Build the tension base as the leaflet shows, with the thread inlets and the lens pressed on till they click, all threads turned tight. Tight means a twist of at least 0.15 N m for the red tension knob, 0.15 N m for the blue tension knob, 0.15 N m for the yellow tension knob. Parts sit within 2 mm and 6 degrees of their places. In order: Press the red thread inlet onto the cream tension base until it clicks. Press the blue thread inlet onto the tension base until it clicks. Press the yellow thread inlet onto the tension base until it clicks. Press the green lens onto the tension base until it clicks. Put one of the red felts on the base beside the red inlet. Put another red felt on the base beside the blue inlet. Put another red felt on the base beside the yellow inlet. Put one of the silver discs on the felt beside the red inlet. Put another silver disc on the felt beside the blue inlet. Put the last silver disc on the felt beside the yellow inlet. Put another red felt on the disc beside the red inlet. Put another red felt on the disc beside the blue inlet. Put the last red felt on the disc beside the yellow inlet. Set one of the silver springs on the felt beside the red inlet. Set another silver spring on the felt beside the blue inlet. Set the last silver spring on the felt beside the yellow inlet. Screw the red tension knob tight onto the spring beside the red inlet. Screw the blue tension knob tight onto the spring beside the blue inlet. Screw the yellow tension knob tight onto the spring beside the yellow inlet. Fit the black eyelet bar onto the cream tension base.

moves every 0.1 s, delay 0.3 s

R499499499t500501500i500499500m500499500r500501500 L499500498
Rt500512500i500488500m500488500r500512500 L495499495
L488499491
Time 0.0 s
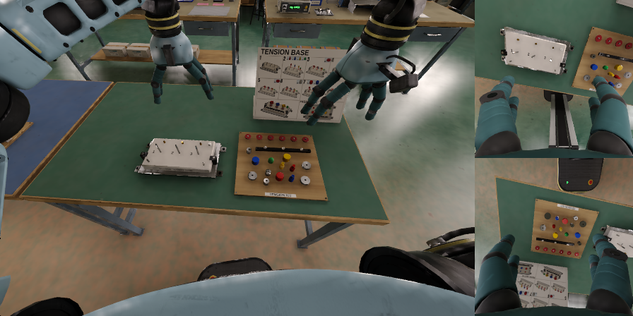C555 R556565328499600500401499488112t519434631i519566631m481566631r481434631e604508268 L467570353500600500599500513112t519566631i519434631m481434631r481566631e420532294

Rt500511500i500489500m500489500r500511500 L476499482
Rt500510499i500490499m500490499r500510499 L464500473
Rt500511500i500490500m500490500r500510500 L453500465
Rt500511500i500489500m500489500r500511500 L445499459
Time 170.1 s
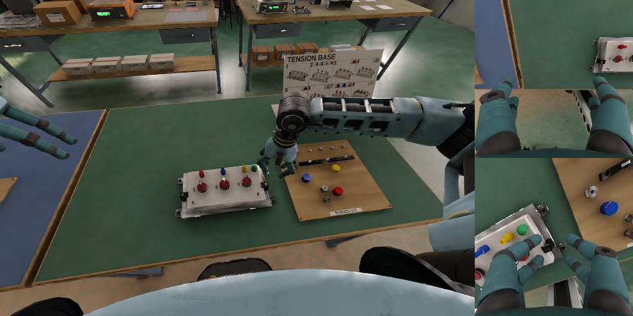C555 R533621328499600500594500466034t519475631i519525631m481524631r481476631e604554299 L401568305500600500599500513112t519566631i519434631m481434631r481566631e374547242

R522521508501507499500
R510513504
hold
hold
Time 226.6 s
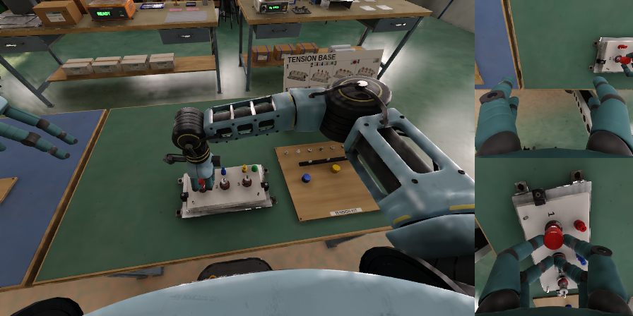C555 R477622316500600500512500599021t518482631i519518631m481507627r481494627e553555316 L401569305500600500599500513112t519566631i519434631m481434631r481566631e374547242

R492500494500568500500i500491498m500501501
R491500496500568500500i500492497m500502501r500498500
R491500498500568500500t500506498
R491500500500568500500r500498501
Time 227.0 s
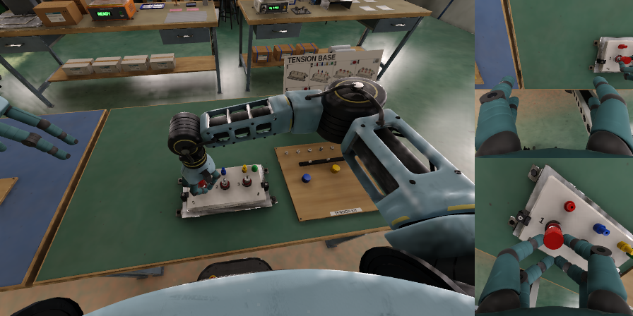C555 R475622313500600500581500558021t519481631i519519631m481508627r481493628e551555316 L401569305500600500599500513112t519566631i519434631m481434631r481566631e374547242

R491500503500569500500r500499500
R491500505501569500500t500509497i500490496m500498499r500502499
R493500507501568499500t501510497i500488496m500496498r500504498
R495500508500568500500i500486495m500495498r500505498
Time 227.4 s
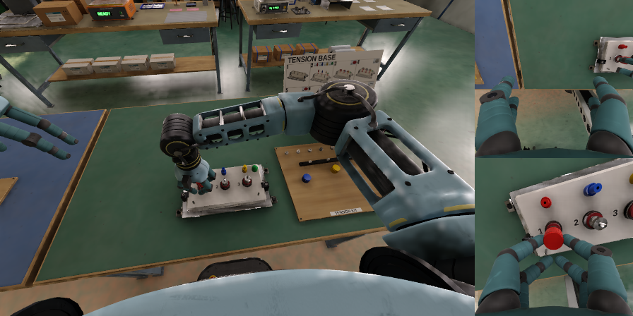C555 R471622312500600500598500479021t518481631i519519631m481509628r481491628e548556315 L401569305500600500599500513112t519566631i519434631m481434631r481566631e374547242

R497499510500568500500t501510497
R499499510500568500500
R501500511500568500500t500509498i500487496m500498500r500502500
R503500511500568500500t500508498m500499500r500501500
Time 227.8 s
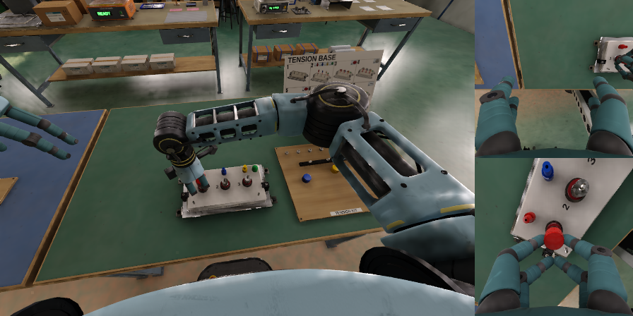C555 R468622314500600500551500414021t518482631i519519631m481507627r481493627e545557315 L401569305500600500599500513112t519566631i519434631m481434631r481566631e375547242

R506500510500568499500t500507498i500488496m500501500r500499500
R507500509500566499500t500505498i500490497m500502501r500498501
R508500507500557499500t500504499i500492498m500504502r500496502
R507500504500545500500t500503499i500494498m500505502r500495502
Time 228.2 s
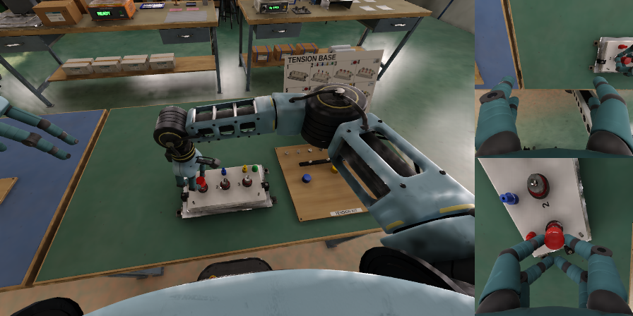C555 R468622318500600500471500404021t518482631i519520631m481507628r481493628e544557314 L401569305500600500599500512112t519566631i519434631m481434631r481566631e375547242

R505500502500528500500
Rt500502500m500503501r500497501
Rt500503499m500501500r500499500
Rt500505499i500490497m500498499r500502499
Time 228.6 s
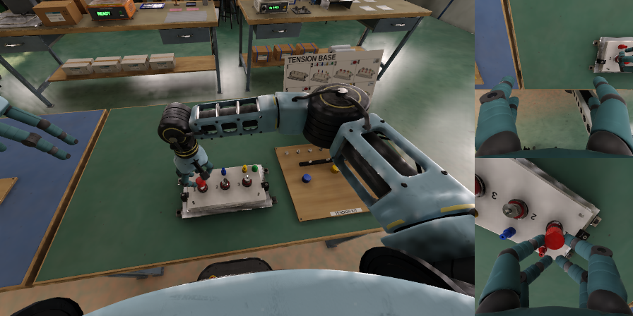C555 R470622321500600500418500442022t518482631i519520631m481511629r481489629e546557315 L401569305500600500599500513112t519566631i519434631m481434631r481566631e374547242

hold
Rt500504499i500493498
R501499499501499500500t500501499i500498499m500501500r500499500
R501499499501497500500t500499500i500501500m500503501r500497501
R500500498500492500500t500496500i500503500m500505501r500495501
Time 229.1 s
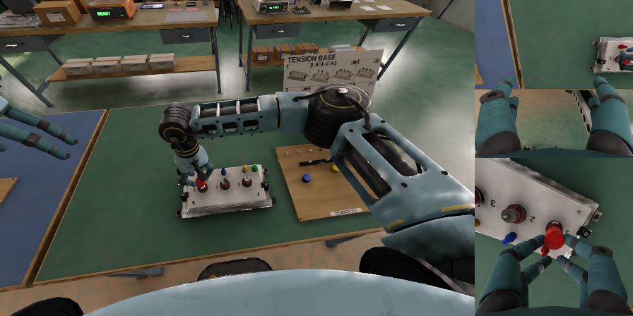C555 R470622321500600500415500448021t518482631i519520631m481511629r481489629e546557315 L401569305500600500599500513112t519566631i519434631m481434631r481566631e374547242

R500500498500486500500t500495500i500505500m500507501r500493501
R498500496500474500500t500494500i500505500m500509501r500491501
R497499494500462501500t500497500i500502500m500508501r500492501
R496499492500448501500i500499500m500506501r500494501
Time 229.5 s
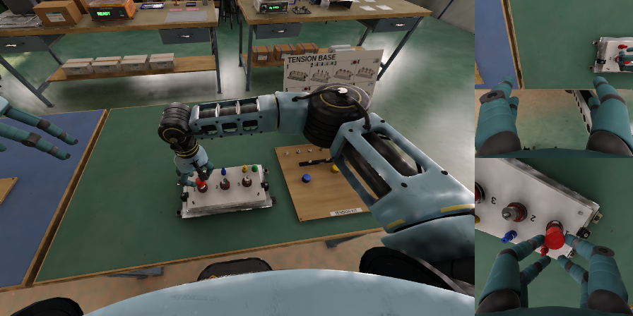C555 R469622321501600500418500443026t518480631i519522631m481514630r481486630e546557315 L401569305500600500599500513112t519566631i519434631m481434631r481566631e374547242

R497499490500438500500r500496501
R499499489500432500500
R501499488500430500500
R503499488500429500500m500501500
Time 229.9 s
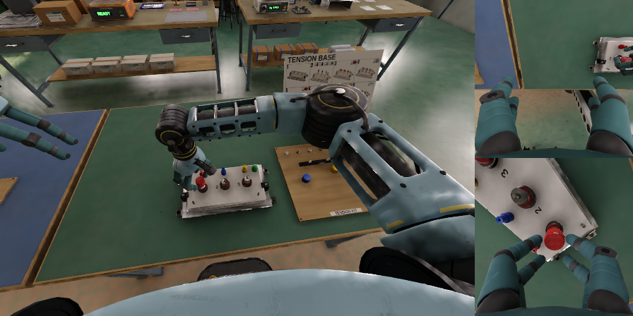C555 R468622319500600500455500411033t518476631i519525631m481522631r481478631e545557314 L401569305500600500599500513112t519566631i519434631m481434631r481566631e374547242

R505499489500429500500
R507499490500429500500
R509499491500429500500
R511499493500429500500
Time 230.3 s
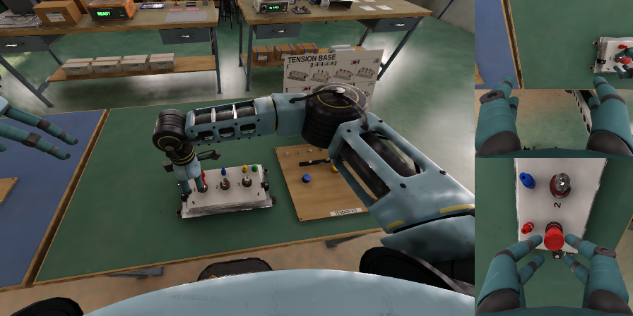C555 R468622315500600500538500407032t518476631i519524631m481523631r481477631e544557314 L401569305500600500599500513112t519566631i519434631m481434631r481566631e374547242

R512500495500430500500
R512500498500430500500
R512500500499430500500
R511499503499429500500
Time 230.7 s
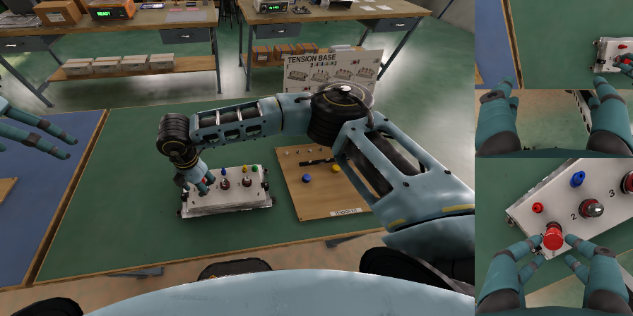C555 R471622312500600500595500469032t518476631i519524631m481524631r481476631e547556315 L401569305500600500599500513112t519566631i519434631m481434631r481566631e374547242

R511499505500429500500
R509499507500429500500
R508499509500429500500
R505499509500429500500
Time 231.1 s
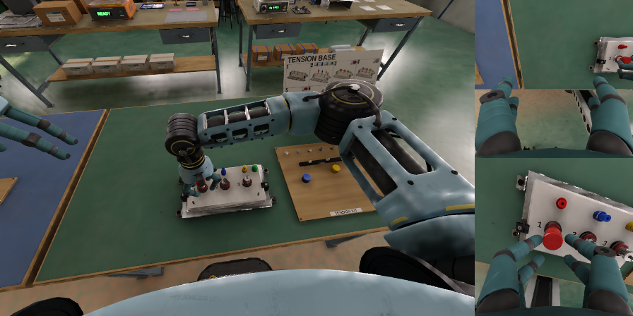C555 R475622313500600500585500552032t518476631i519524631m481524631r481476631e550556315 L401569305500600500599500513112t519566631i519434631m481434631r481566631e374547242

R503500510500429501500
R500500510500430501500
R498500510500430500500
R496499509500429500500
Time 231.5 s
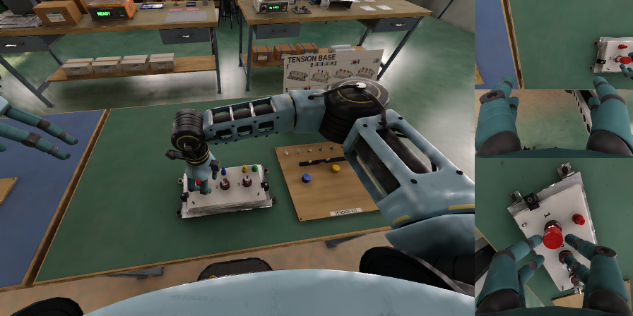C555 R477622316500600500515500599032t518476631i519524631m481524631r481476631e553556316 L401569305500600500599500513112t519566631i519434631m481434631r481566631e374547242

R494499508500431500500
R494499506500441500500
R495499503500454500500
R498500501500472500500
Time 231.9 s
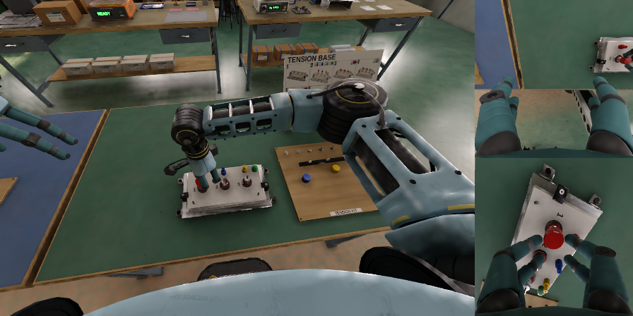C555 R476622320500600500435500576032t518476631i519524631m481524631r481476631e552556316 L401569305500600500599500513112t519566631i519434631m481434631r481566631e374547242

hold
hold
hold
hold
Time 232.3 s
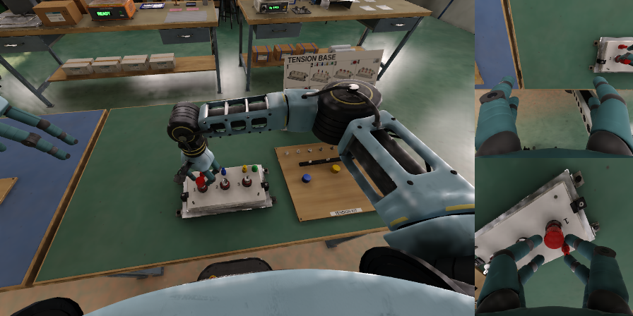C555 R474622321501600500406501534032t518476631i519524631m481524631r481476631e550556315 L401569305500600500599500513112t519566631i519434631m481434631r481566631e374547242

Rt501505500i500495500m500495500r500505500
hold
Rt500505500i500495500r500505500
R501499499t500501500i500498500m500499500r500501500
Rt500505498i500489497m500491497r500509497
Rt500513495i500478491m500480492r500520491
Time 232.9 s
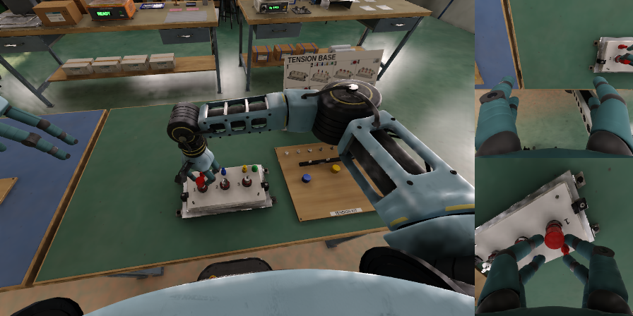C555 R474622321501600500406501533026t519479631i519522631m481521631r481479631e550556315 L401569305500600500599500513112t519566631i519434631m481434631r481566631e374547242

Rt500519492i500470485m500473487r500528486
Rt500517493i500472486m500480490r500520489
R502499499500506501500i500473487m500488494r500513494
R504499498500516500500t500515495i500475490m500490496r500510496
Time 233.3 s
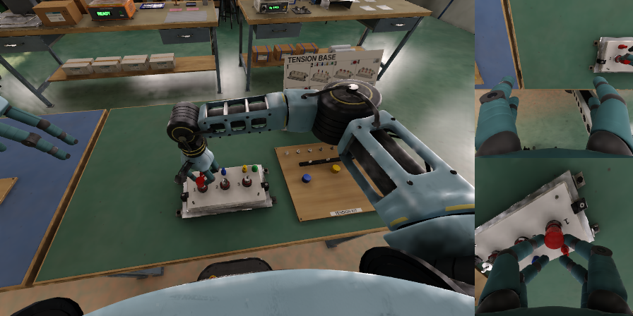C555 R474622321501600500406501533021t519482630i519519631m481512629r481488629e550556315 L401569305500600500599500513112t519566631i519434631m481434631r481566631e374547242

R506499497500532500500t500514495i500477490m500492496r500508496
R508499495500549500500t500513496i500478491m500493497r500507497
R508499492500560500500t500511497i500480493m500495498r500505498
R507499491500566500500t500510497i500482494m500496499r500503499
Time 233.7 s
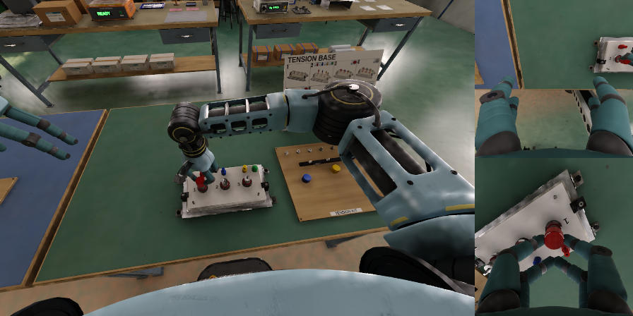C555 R474622321500600500408500540020t519482630i519519631m481506626r481495626e550556315 L401569305500600500599500513112t519566631i519434631m481434631r481566631e374547242

R505499489500567500500t500509497i500484494m500498499r500502499
R503499489500568500500t500508497i500487495m500499500r500499500
R501499489500568500500t500507498i500489496m500502501r500498501e499497500
R499499489500568500500t500506498i500490497m500503501r500497501
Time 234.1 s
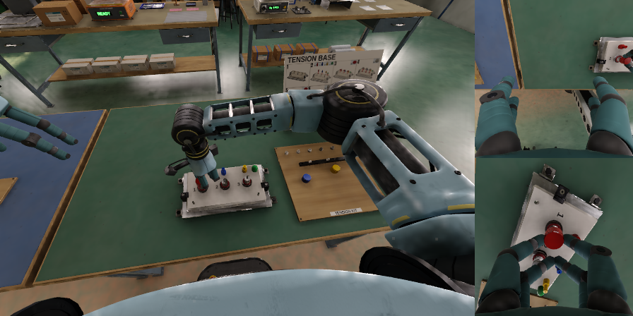C555 R476622319500600500452500588021t519482631i519519631m481507627r481494627e552556316 L401569305500600500599500513112t519566631i519434631m481434631r481566631e374547242

R497499490500568500500i500491497r500498501
R495500491500568500500
R493500493500568500500t500508498i500489497m500499500r500501500
R491499494500568500500t500510498i500487496m500497499r500503499
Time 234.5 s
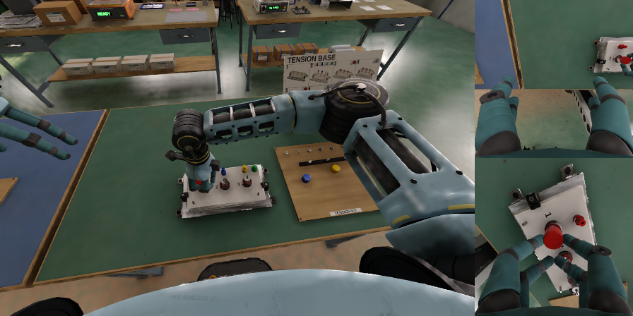C555 R477623315500600500532500595021t518481631i519519631m481508628r481492628e553556316 L401569305500600500599500513112t519566631i519434631m481434631r481566631e374547242

R491499497500569500500t500510497i500487495m500496498r500504498
R490500499500569500500t500509497m500498499r500502499
R491500501500568500500t501507498i500490497m500501501r500498501
R491500504500568499500t501505498i499492497m500504501r500496501
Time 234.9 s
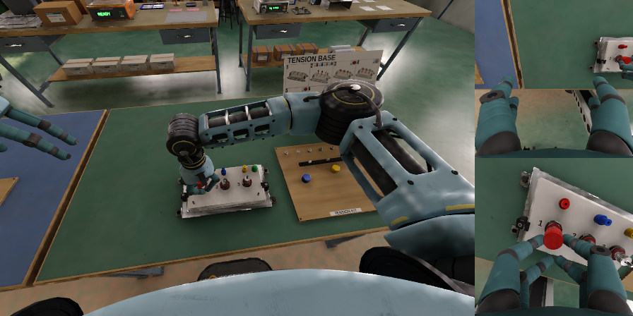C555 R474623312500600500591500540021t518481631i519519631m481509628r481492628e550556316 L401569305500600500599500513112t519566631i519434631m481434631r481566631e374547242

R492500506500568499500t501504499m500504502r500496502
R494500508500568499500i499493498m500504501r500496501
R496500509501568500500t500506499i499490497m500501500r500499500
R498500510501568500500t500507498i499488496m500498499r500502499
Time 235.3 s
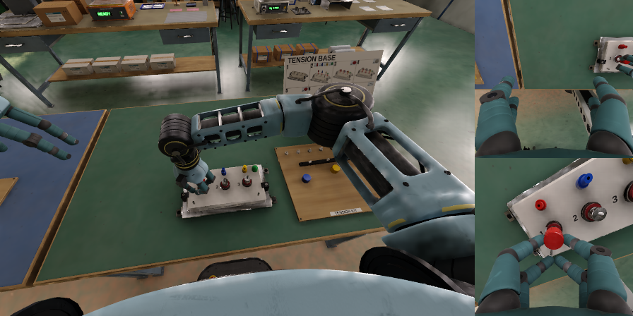C555 R470623312500600500591500460022t518481631i519519631m481509628r481492628e547557315 L401569305500600500599500513112t519566631i519434631m481434631r481566631e374547242

R500500510501568500500i499488496m500497499r500504499
R502500511500568500500i499488496r500503499
R504499510500568500500t500506498i499489496m500499500r500501500
R506499510500568500500t500505498m500501500r500499500
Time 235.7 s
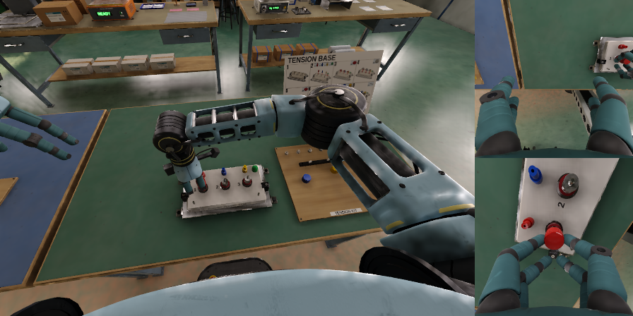C555 R468623315500600500532500405022t518482631i519520631m481511629r481489629e545558314 L401569305500600500599500513112t519566631i519434631m481434631r481566631e375547242

R507500508500562500500t500504499i499491497m500502501r500498501
R508500506500552500500i499491497m500503501r500497501
R506499503500536500500i499490497m500501501r500499501
R504499501500520500500t501505499i499489497m500499500
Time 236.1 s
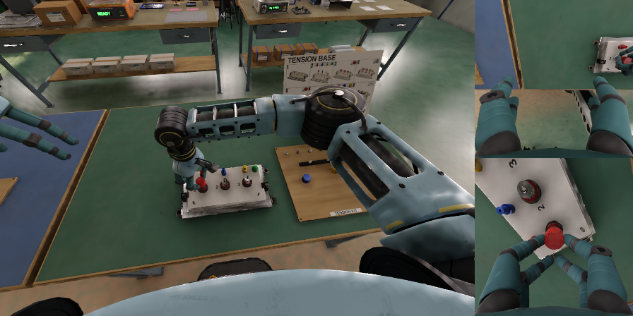C555 R468623319500600500452500413022t518482631i519520631m481509628r481492628e545558314 L401569305500600500599500512112t519566631i519434631m481434631r481566631e374547242

Ri499489497r500501500
Ri499490497m500500499
Rt500504499i499491497m500502500r500499500
Rt500502499i499493498m500504501r500497501
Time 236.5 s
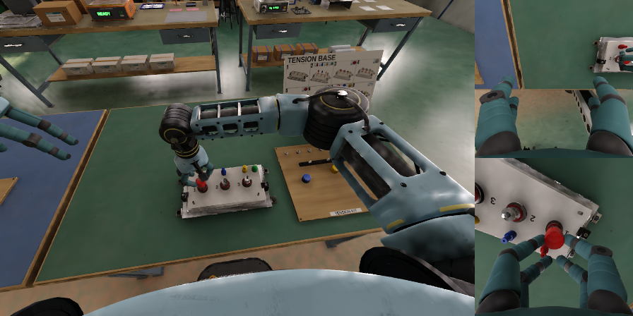C555 R470623321500600500415500447022t518482631i519520631m481511629r481490629e546559315 L401569305500600500599500513112t519566631i519434631m481434631r481566631e374547242

R501500499500499500500t500501500i499496499m500501501r500498501
R501500499500498500500t500501500i500499500m500498500r500501500
R501500499500495500500t500498500i500502500m500500499r500499500
R500499498500490500500t500496500i500504500m500503500r500497500
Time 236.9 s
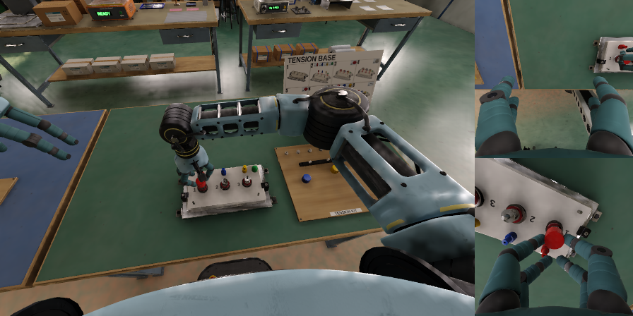C555 R470623321500600500414500448022t519482631i519520632m481512629r481490629e546559315 L401569305500600500599500513112t519566631i519434631m481434631r481566631e374547242

R499499497500480500500t500493500i500506500m500509501r500490501
R497499495500468500500t500496500m500510502r500490501
R496499493500454500500i500501500m500509502r500491501
R496499491500442500500i500498499
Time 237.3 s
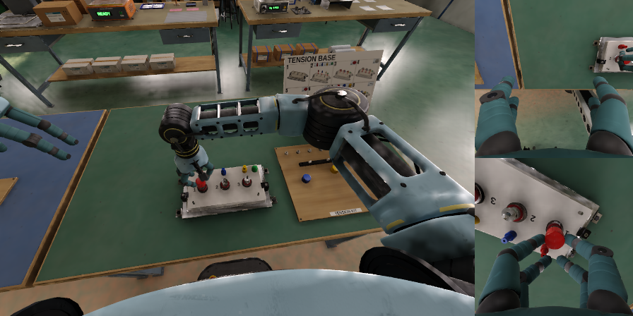C555 R470623321500600500417500443026t519480631i519522632m481512629r481488629e546559314 L401569305500600500599500513112t519566631i519434631m481434631r481566631e374547242

R498499489500434501500r500497501
R500499488500431501500m500502500r500498500
R502499488500430501500
R504499489500429500500r500499500
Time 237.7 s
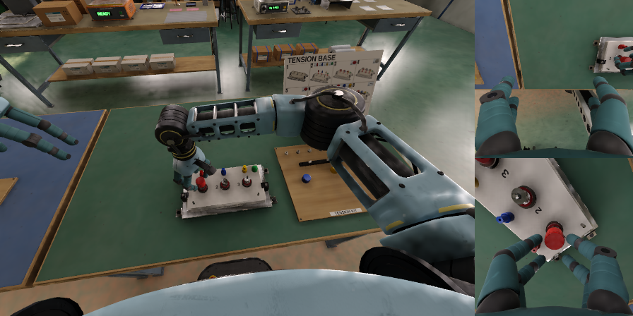C555 R468623319501600500455500411034t519476631i519526632m481522631r481478631e544558314 L401569305500600500599500513112t519566631i519434631m481434631r481566631e374547242

R506499490500429500500
R508499491500429500500
R510500492500430500500
R511500494500429500500
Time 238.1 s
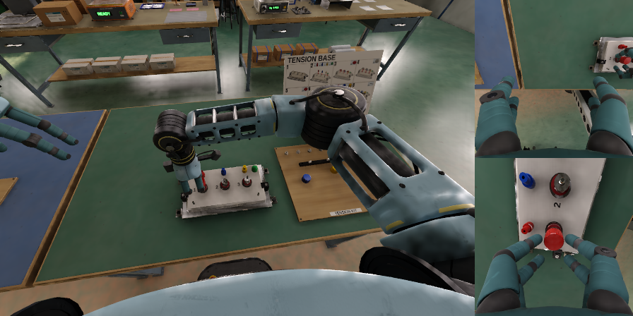C555 R468623315500600500538500407032t519476631i519524631m481524631r481477631e544558314 L401569305500600500599500513112t519566631i519434631m481434631r481566631e374547242

R512500496500429500500
R512499499500429500500
R512499501500430500500
R512499504500430500500
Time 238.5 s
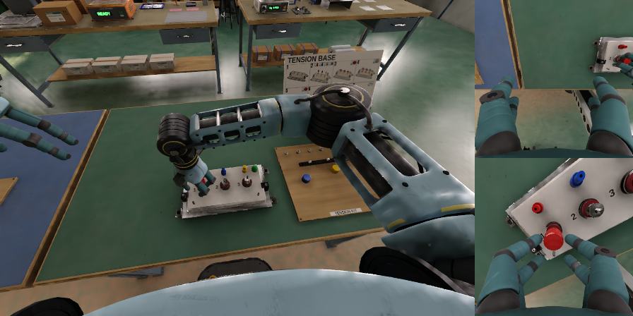C555 R471623312500600500595500469032t519476631i519524631m481524631r481476631e547557315 L401569305500600500599500513112t519566631i519434631m481434631r481566631e374547242

R510500506500429500500
R509500508500429500500
R506500509500429500500
R504499510500429500500
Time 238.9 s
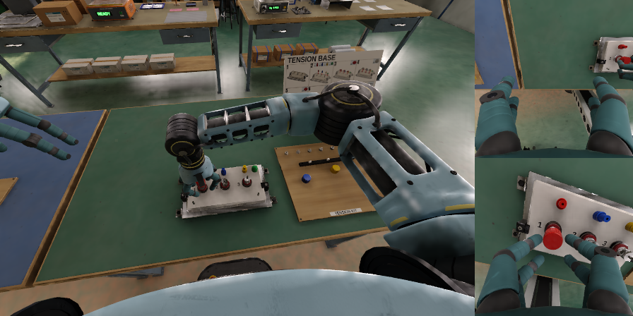C555 R475622313500600500585500552032t519476631i519524631m481524631r481476631e551556315 L401569305500600500599500513112t519566631i519434631m481434631r481566631e374547242

R502499510500430500500
R499499510500430500500
R497499510500429500500
R495499509500429500500
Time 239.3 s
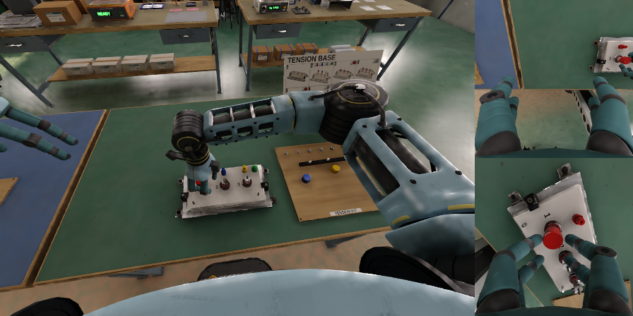C555 R477623316500600500515500599032t519476631i519524631m481524631r481476631e553556316 L401569305500600500599500513112t519566631i519434631m481434631r481566631e374547242

R494500507500435500500
R494500504500447500500
R496500502500464500500
R498499500500480500500
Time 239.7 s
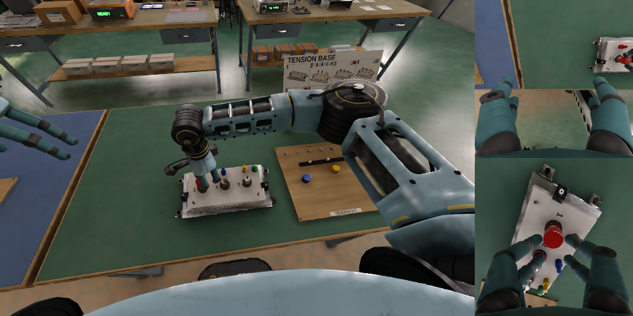C555 R476622320500600500435500576032t519476631i519524631m481524631r481476631e552556316 L401569305500600500599500513112t519566631i519434631m481434631r481566631e374547242

hold
hold
hold
hold
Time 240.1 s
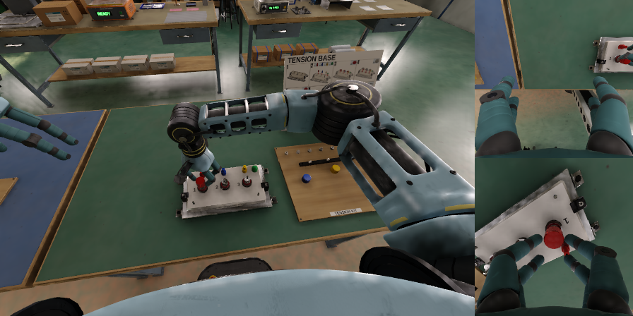C555 R474623321501600500406500535032t519476631i519524631m481524631r481476631e550556315 L401569305500600500599500513112t519566631i519434631m481434631r481566631e374547242

Rt500505500i500490500m500490500r500510500
hold
Rt500505500i500495500m500495500r500505500
Ri500501500m500496500r500504500
Rt500513495i500481492m500484493r500516493
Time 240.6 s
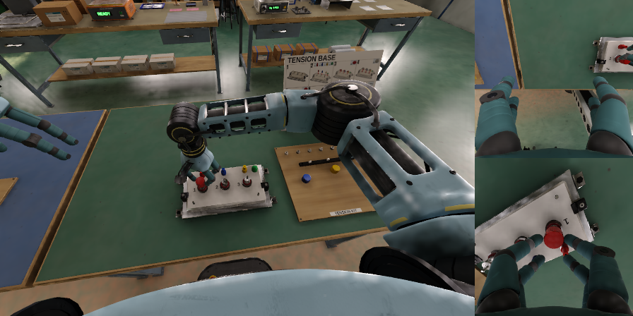C555 R474622321501600500405500533026t519478631i519521631m481520631r481480631e549556315 L401569305500600500599500513112t519566631i519434631m481434631r481566631e374547242

Rt500524489i500464480m500468481r500532481
Rt500529484i500455469m500462472r500538472
Rt500527485i500458472m500472479r500528479
R503499499500506500500t500527486i500458473m500473481r500527481
